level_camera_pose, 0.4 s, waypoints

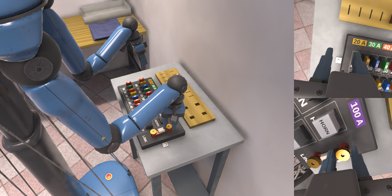R 47 737 598, -13 99 -4, 98 14 11, 32. L -68 659 1002, 20 98 7, 34 0 -94, 40. Base. Camera 806, -5 69 73, 100 7 0
R512684400487599496598514511032 L483665501520598507534500406040 B500500500

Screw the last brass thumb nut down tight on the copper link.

R511684399487599496553511584032
